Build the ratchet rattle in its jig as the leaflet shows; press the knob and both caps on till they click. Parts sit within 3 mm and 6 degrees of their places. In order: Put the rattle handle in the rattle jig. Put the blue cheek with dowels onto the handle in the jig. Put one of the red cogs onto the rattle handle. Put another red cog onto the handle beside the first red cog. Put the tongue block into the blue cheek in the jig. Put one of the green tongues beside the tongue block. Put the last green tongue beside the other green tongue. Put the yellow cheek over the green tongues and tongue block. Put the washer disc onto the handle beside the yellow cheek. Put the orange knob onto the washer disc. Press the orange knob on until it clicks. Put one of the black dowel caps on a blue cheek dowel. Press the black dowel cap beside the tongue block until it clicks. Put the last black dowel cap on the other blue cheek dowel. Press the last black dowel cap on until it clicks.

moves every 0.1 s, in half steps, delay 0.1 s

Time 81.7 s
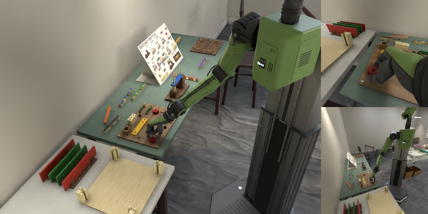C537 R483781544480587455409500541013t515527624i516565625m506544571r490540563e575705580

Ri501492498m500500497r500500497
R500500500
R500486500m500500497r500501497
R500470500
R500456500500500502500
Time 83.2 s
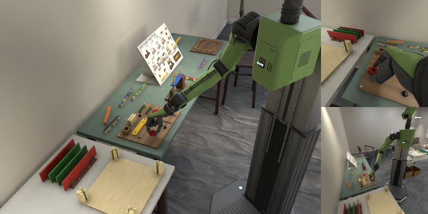C537 R483771546478587456409499542013t515527624i515565625m506545563r490543556e578702588

B500500438
R501502502 B500500430
R501502502500502500500 B500500427
B500500428
R500502500500500500500 B500500433
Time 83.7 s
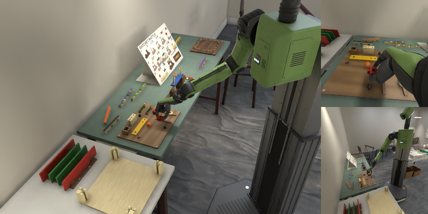C537 R495771580468587462423499563013t515527624i515565625m506545563r490543556e596701597

B500500441
R499502498 B500500453
B500500466
R498502497 B500500481
R498502497
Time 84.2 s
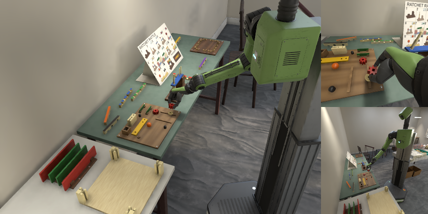C537 R511771604461587469437499578013t515527624i515565625m506545563r490543556e613701601

R498502497
hold
hold
hold
R498482514500508497500
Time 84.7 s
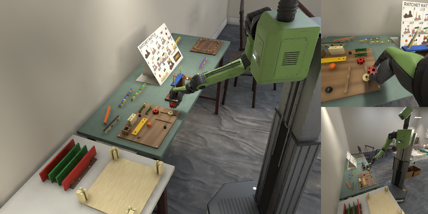C537 R511771605461587470438499578013t515527624i515565625m506545563r490543556e614702601

R494462528501518494500
R492442539502526493500
R494428545502532493500
R500418546504536495500
R503416540505536496500
